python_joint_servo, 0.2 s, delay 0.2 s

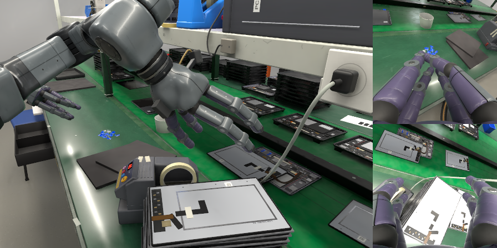R joints 101 -5 65 130 -76 -88 -10, 220 -688 1011, 36 -55 -75, -52 -79 33, 141, tips 22 -81 176, 22 80 177, -22 80 177, -22 -80 177. L joints 25 27 -20 104 -100 76 -122, 595 -33 868, 18 -84 -51, -92 -32 21, 0, tips 22 -20 173, 22 -34 189, -22 -11 187, -22 11 187. Torso joints 462. Camera -264 -739 1239, 89 22 -39, 24 -97 1
right.servo_j([1.761, -0.080, 1.141, 2.263, -1.328, -1.536, -0.166])
right.gripper.move(0.141)
right.move_thumb(0.022, -0.081, 0.176)
right.move_index(0.022, 0.080, 0.177)
right.move_middle(-0.022, 0.080, 0.177)
right.move_ring(-0.022, -0.080, 0.177)
left.servo_j([0.436, 0.465, -0.345, 1.819, -1.751, 1.321, -2.126])
left.gripper.move(0.000)
left.move_thumb(0.022, -0.020, 0.173)
left.move_index(0.022, -0.034, 0.189)
left.move_middle(-0.022, -0.011, 0.187)
left.move_ring(-0.022, 0.011, 0.187)
torso.move(0.462)

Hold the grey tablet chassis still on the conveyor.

right.servo_j([1.681, -0.248, 1.310, 2.286, -1.113, -1.333, 0.038])
right.gripper.move(0.137)
right.move_thumb(0.022, -0.077, 0.177)
right.move_index(0.022, 0.075, 0.178)
right.move_middle(-0.022, 0.075, 0.178)
right.move_ring(-0.022, -0.075, 0.178)
left.servo_j([0.501, 0.429, -0.410, 1.810, -1.843, 1.329, -2.077])
left.move_thumb(0.022, -0.042, 0.152)
left.move_index(0.022, -0.023, 0.189)
torso.move(0.461)
